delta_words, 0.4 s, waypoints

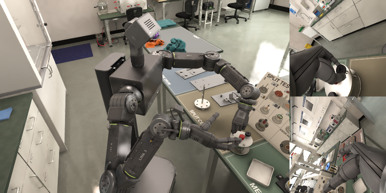R 216 443 404, 91 -5 40, 40 27 -88, 81, tips 13 -10 103, 18 89 104, 3 90 105, -11 90 102, -24 88 86. L 389 739 652, -1 100 -1, 58 1 82, 12, tips 13 -22 104, 13 -55 105, 6 -38 53, -9 -36 47, -18 -35 43. Base. Camera 852, -5 60 80, 100 8 0

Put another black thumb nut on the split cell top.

R right 0 tipaway 0 L left 1 down 5 near 1 close 12t501488497i502511497m500500500r500501500l500500500 B500500500
